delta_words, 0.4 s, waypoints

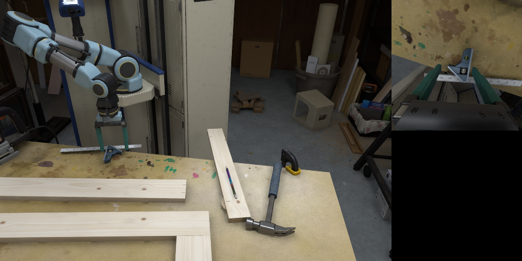R -304 634 970, 0 100 0, -100 0 -9, 77. Camera 672, 0 50 86, 100 0 0

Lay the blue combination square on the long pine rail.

R left 6 down 7 tipaway 0
